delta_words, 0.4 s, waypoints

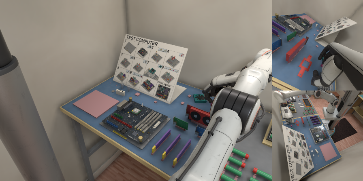R 371 619 771, -5 100 -5, -77 0 63, 32, tips 22 30 158, 22 104 160, 9 62 105, -14 57 94, -31 55 85. Base. Camera 667, -2 56 83, 100 4 0

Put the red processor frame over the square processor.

R left 14 down 53 near 18 tipaway 0 close 1t500500500i500500500m500500500l500500500 B500500500
